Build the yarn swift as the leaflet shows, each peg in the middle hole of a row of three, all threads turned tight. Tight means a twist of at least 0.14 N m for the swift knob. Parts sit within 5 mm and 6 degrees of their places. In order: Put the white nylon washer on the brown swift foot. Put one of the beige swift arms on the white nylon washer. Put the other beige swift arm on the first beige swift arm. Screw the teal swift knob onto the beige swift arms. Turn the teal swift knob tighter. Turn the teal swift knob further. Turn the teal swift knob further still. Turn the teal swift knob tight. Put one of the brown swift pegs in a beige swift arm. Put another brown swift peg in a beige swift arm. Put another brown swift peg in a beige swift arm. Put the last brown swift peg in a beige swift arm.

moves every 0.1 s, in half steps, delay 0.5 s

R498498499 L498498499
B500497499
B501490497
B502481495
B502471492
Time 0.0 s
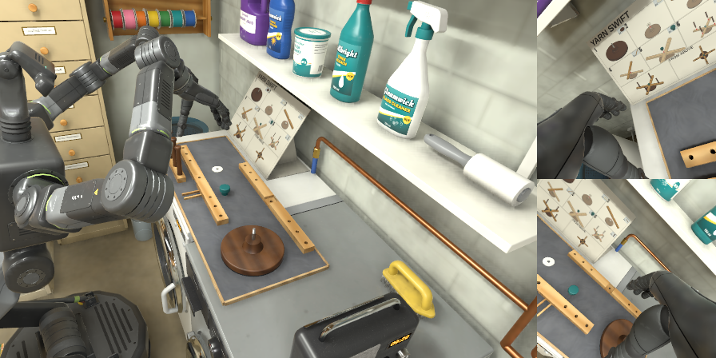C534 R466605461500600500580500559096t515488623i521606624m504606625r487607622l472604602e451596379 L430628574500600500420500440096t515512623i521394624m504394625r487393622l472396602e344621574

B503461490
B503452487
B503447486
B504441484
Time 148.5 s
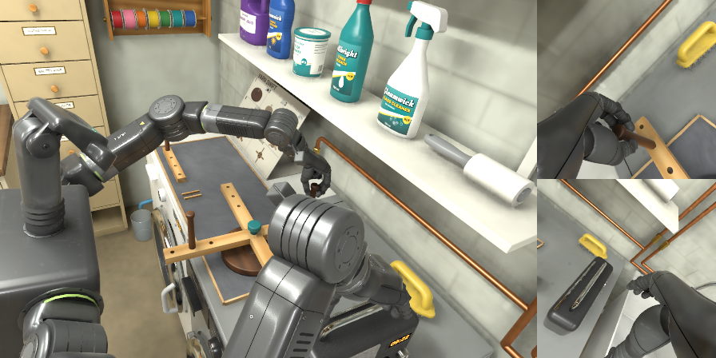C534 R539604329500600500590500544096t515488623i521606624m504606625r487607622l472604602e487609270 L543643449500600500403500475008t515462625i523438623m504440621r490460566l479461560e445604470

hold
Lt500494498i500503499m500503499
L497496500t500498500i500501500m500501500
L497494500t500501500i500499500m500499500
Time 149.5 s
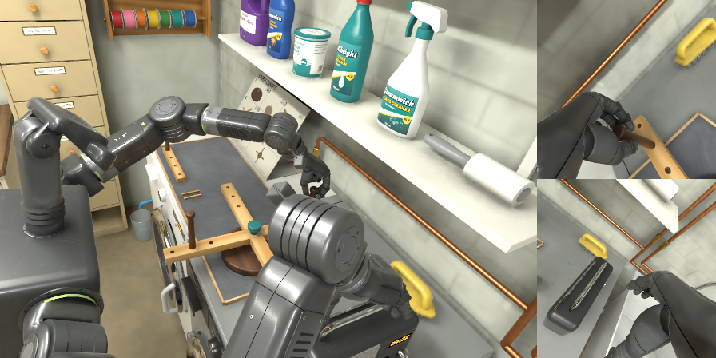C534 R539605329500600500590500544096t515488623i521606624m504606625r487607622l472604602e487609270 L543644449500600500403500475011t516464625i523437624m503439621r490460566l479461560e445605471

L494456502i501495501
L487450509i501500501m502499501
L473450521500498500500i501502501m501502501e480472504
L448464543500496500500
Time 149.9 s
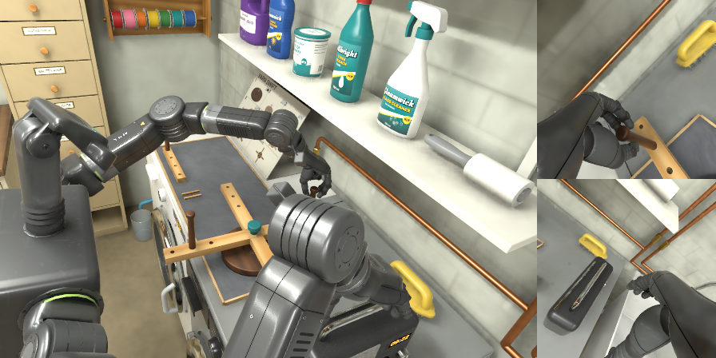C534 R539604329500600500590500544096t515488623i521606624m504606625r487607622l472604602e487609270 L543641449500600500403500475025t516471624i523430624m503432622r490460566l479461560e445604470

L422482563500494500500
L407500576500492500500
L403508580500492500500
L404512579498492501500e412508569
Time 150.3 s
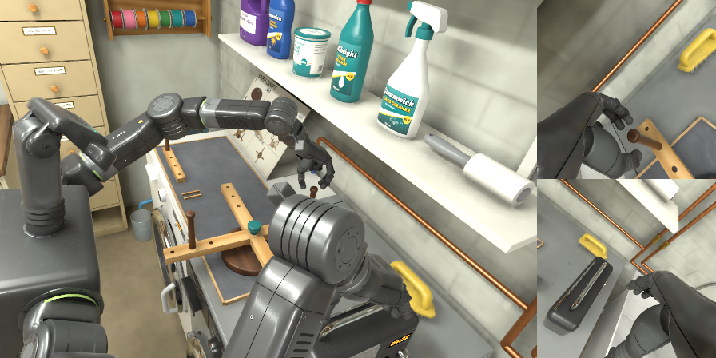C534 R539605329500600500590500544096t515488623i521606624m504606625r487607622l472604602e487609270 L540632451500600500403500475037t515479624i524426626m506427625r490460566l479461560e443601469

L406512578498492501500e410508561
L406512578498492501500
L406510578500492500500
L404512579501492502500
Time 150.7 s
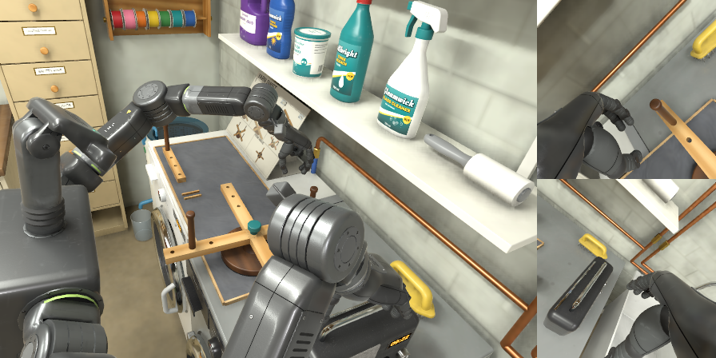C534 R539604329500600500590500545096t515488623i521606624m504606625r487607622l472604602e487609270 L523632466500600500405500470037t515479624i524427626m506427625r490460566l479461560e428599484

L404512579501492502500e405526538
L406512578500492500500e407528531
L406510578498492501500e406534527
L404512579498492501500e409538521
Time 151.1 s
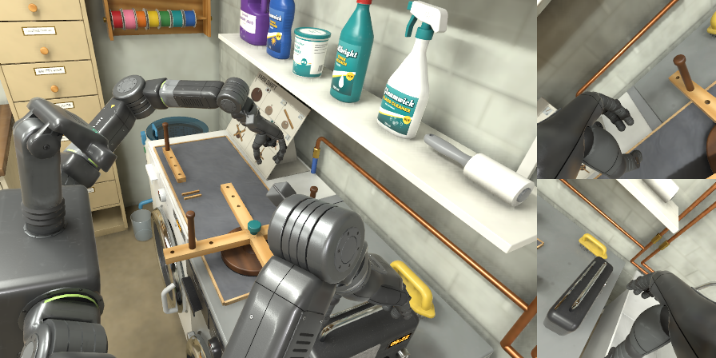C534 R539605329500600500590500544096t515488623i521606624m504606625r487607622l472604602e487609270 L507635479500600500406500465037t515479624i524427626m506427625r490460566l479461560e410602496

L406512578501492502500
L406512575501492502500
L404512576500492500500
L404512579500492500500
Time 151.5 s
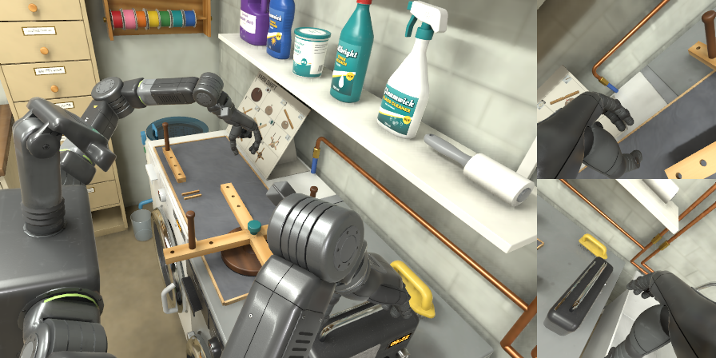C534 R539605329500600500590500544096t515488623i521606624m504606625r487607622l472604602e487609270 L489637495500600500408500460037t515479624i524427626m506427625r490460566l479461560e391608503

L406512578500494500500
L407510576501492502500
L407510576500492500500
L406510575500492500500
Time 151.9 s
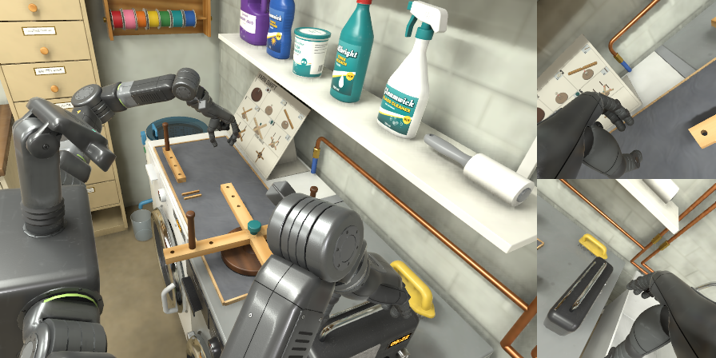C534 R539604329500600500590500544096t515488623i521606624m504606625r487607622l472604602e487609270 L469640512500600500411500454037t515479624i524427626m506427625r490460566l479461560e374617505

L404512576498492501500
L407512576501492502500
L406514578501492502500
L407514576500492500500
